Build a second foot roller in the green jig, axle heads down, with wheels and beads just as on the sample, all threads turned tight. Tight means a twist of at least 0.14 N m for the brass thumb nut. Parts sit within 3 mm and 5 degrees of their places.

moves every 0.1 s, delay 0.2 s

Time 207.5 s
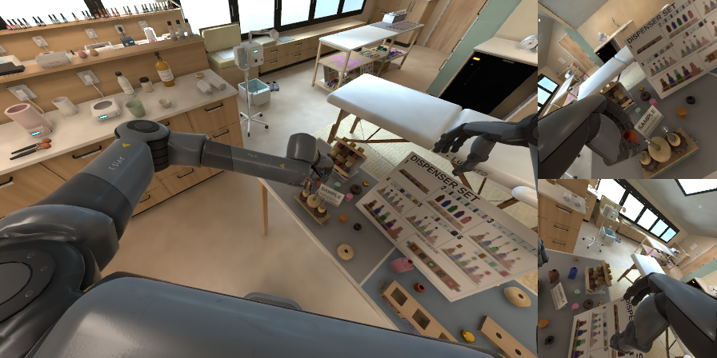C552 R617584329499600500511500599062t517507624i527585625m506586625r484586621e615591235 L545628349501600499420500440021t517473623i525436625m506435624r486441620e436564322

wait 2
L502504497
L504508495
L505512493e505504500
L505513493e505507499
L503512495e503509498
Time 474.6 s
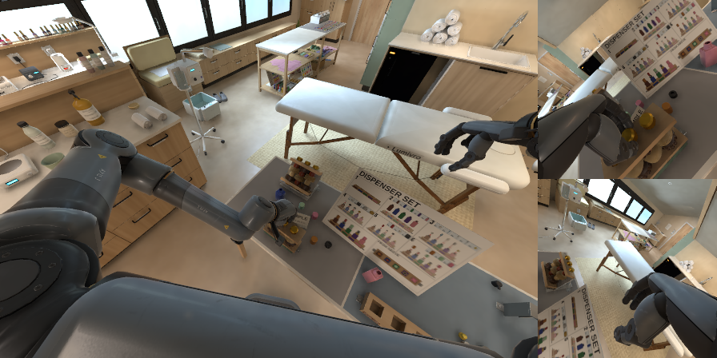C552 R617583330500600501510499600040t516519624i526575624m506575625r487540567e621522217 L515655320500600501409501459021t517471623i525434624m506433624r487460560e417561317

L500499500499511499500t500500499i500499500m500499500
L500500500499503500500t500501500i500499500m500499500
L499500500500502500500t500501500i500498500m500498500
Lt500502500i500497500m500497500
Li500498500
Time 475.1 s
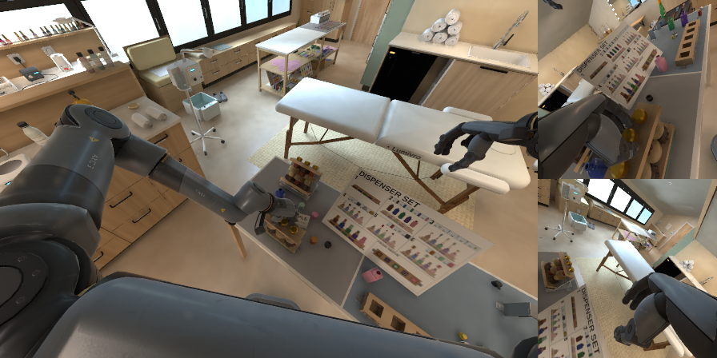C552 R617583330500600501510499600040t516519624i526575624m506575625r487540567e621522217 L515655320500600501403501478025t518473623i525432624m506431624r487460561e418554319

L501500500500496500500t500508500i501493500m500493500r500500502
L501500500500489500500t499509500i501493500m500493500r500500504
L501500500500473500500i501493500r500500504e493520494
L500500500500457500500t499499500i500502500m500503500r500500504
L500500500500451499500t500495500i500502500m500502500r500500502e503536493
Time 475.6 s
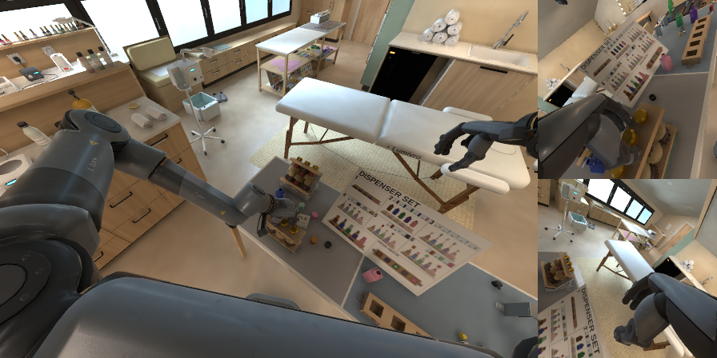C552 R617583330500600500510500600040t516519624i526575624m506575625r487540567e620522216 L515654320500600500413500450042t517482623i526424624m506423624r487460565e416559317

L500500500501449499500t501490499i500504500m500503500r500500499
L501500500501449500500t500498500m500502500r500500501e523539496
L501500500500453501500t500499500i500501500m500501500r500500501
L501500500501471501500t500495500i500503500m500503500r500500499
L500500499t500501500i500499500m500500501r500500501
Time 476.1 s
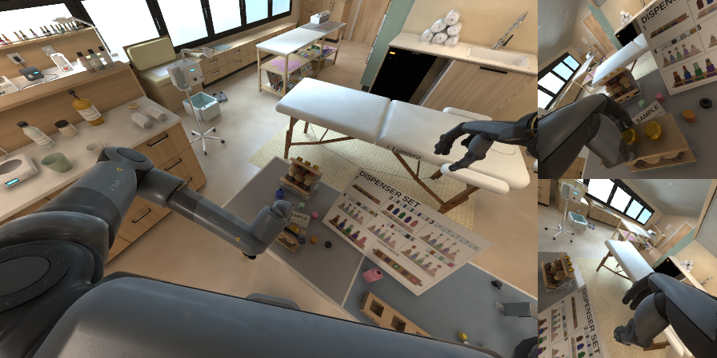C552 R617583330500600501510499600040t516519624i526575624m506575625r487540567e620522216 L515654321502600500485500401032t517476623i526428624m506427624r487460567e423579313

Lt500497500i500502500m500502500r500500499
L499500500500500500500t500505500i500500501m500500501r500500501
Lt500503501
Lt500504501
Lt500501501
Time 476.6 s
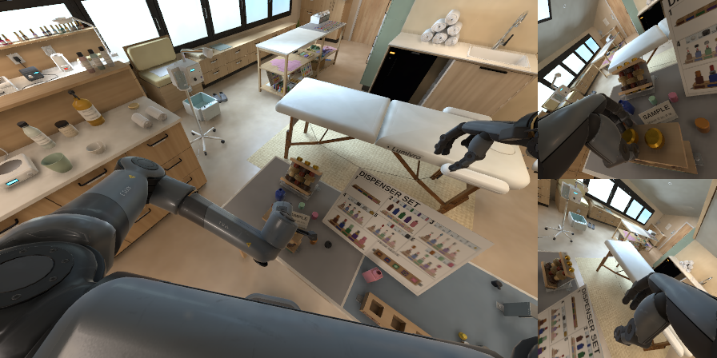C552 R617583330500600501510499600040t516519624i526575624m506575625r487540567e621522217 L515655321501600501488501401032t517477623i526429625m506429625r487460566e426581313

hold
Lm500500499
hold
Lt500495499i500505499m500504499
Lt500493499i499507499m500509500
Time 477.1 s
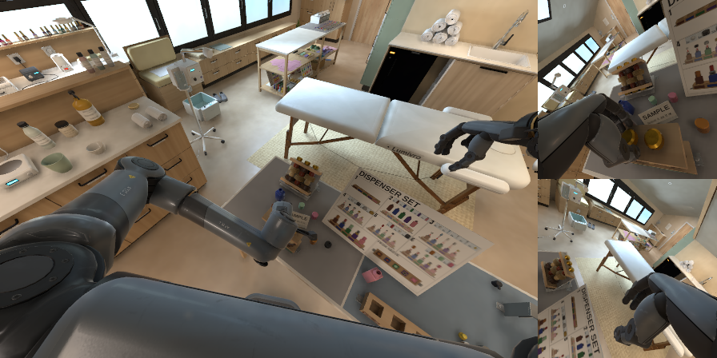C552 R617583330500600501510499600040t516519624i526575624m506575625r487540567e621522217 L515655321501600501488501401033t517478624i526429625m506429624r487460567e426581313

L500500500500501500500m500510500
L500500500500502500500t500501500i500504500m500504500
Lt500498499i500499500m500500499
L500500499500501500500t501492498i500502499m500501498r500500498
L500500499500505500500t501486497i500504499m500504498r500500497
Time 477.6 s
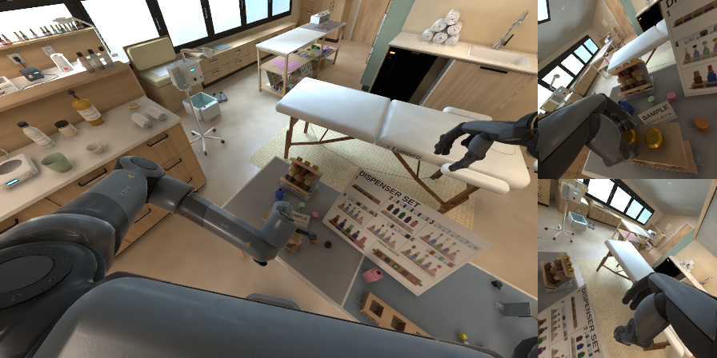C552 R617583330500600501510499600040t516519624i526575624m506575625r487540567e620522216 L515655321501600501487501401024t517476624i525435625m506435625r487460567e425581313

L500500500500523500500t501487497i500505499m500505498e487481504
L500500500500541500500i500506498m500506498r500500497
L499499500500550500500m500507498r500500497e476460505
L499500499499552500500
L499500499499552500500i500506499m500506498r500500497e494460507
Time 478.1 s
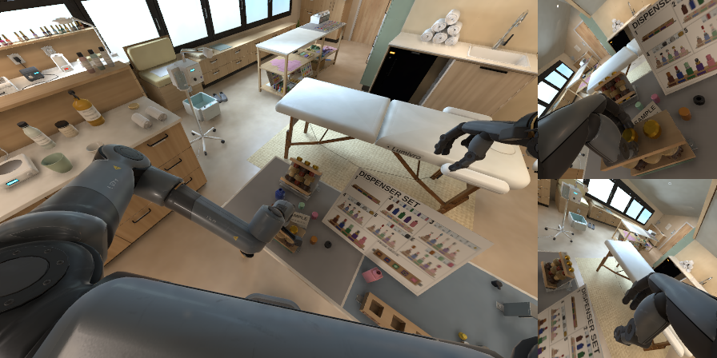C552 R617583330500600501510499600040t516519624i526575624m506575625r487540567e621522217 L515655321501600501438501421021t517472623i525435624m506435624r487460562e418569315

L499499500499548500500t500492498i500504499m500504499
L500499500499530500500t500497500i500501500m500501500r500500501
L500499500499511500500t500501500i500499500m500499500
L500499500500503500500i500499500m500499500
L499500500500502499500t500501500i500498500m500498500
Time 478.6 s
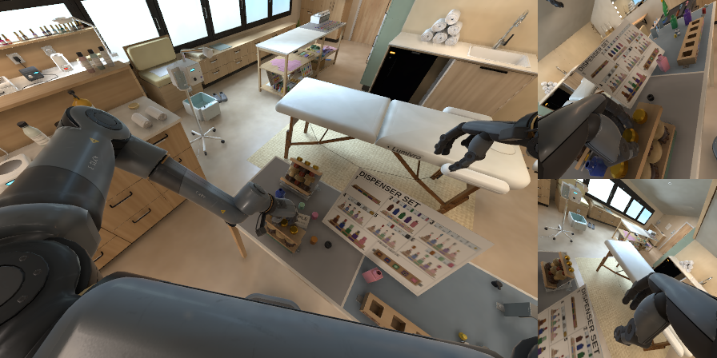C552 R617583330500600501510499600040t516519624i526575624m506575625r487540567e620522216 L514655320500600500403500476024t518474623i525434624m506434624r487460562e418554318

Lt500501500i500498500m500498500
L500500500
L501500500500496500500t500507500i501493500m500491500r500500501
L501500500500489500500t500508500i501492500m500491500r500500503
L500500500500473500500t499507500i501492500m500492500r500500504e492521493
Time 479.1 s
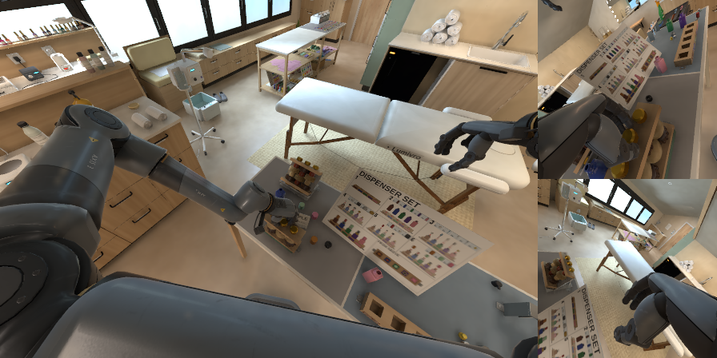C552 R617583330500600501510499600040t516519624i526575624m506575625r487540567e621522216 L515655320501600500403501476029t518476623i526431624m506430624r487460562e418555318

L500500500500457500500t499498500i500502500m500503500
L500499500501451500500m500505500r500500502e504537493
L500499500501449500500
L501500500501449500500i500501500e523539496
L501500500500453500500
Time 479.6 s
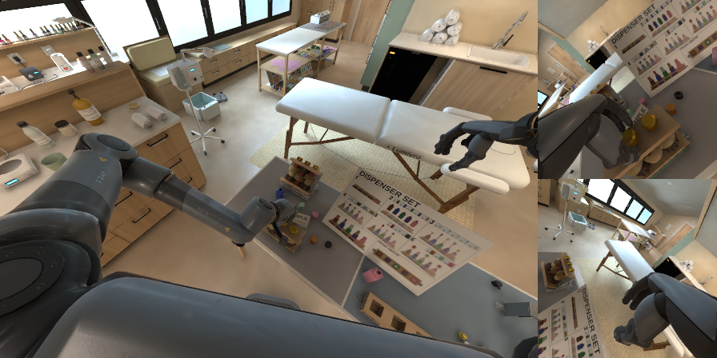C552 R617583330500600501510499600040t516519624i526575624m506575625r487540567e621522217 L515654321501600500454501411033t517478623i526429624m506428624r487460566e418572314

L501500500501471501500
L500500500501489501500
hold
hold
hold
